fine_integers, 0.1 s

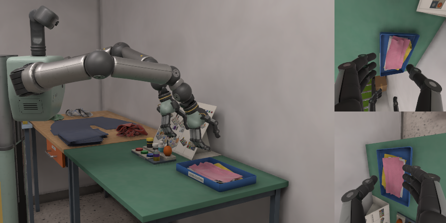R 789 -251 193, 51 13 -85, -74 -44 -51, 58, tips 0 -39 145, 23 36 147, 0 36 147, -23 36 147. L 676 -65 195, 38 -11 -92, 82 50 28, 69, tips 0 47 145, 23 -40 147, 0 -40 147, -23 -40 147. Base. Camera 546 -1745 566, 5 98 -17, 100 -5 0
78945,-25068,19348,-23199,13784,-5430,5779,0,-3904,14537,2303,3611,14692,0,3645,14705,-2303,3613,14701,67643,-6489,19454,13977,23659,1434,6937,0,4697,14540,2303,-4007,14673,0,-4010,14696,-2303,-4032,14706,0,0,0

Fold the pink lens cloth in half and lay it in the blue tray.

76803,-25358,20214,-23469,13893,-4959,7978,0,-5067,14536,2303,4852,14692,0,4891,14705,-2303,4855,14700,65361,-6312,20384,14152,23905,1440,9124,0,5669,14539,2303,-5494,14671,0,-5445,14692,-2303,-5464,14702,6,-7,1
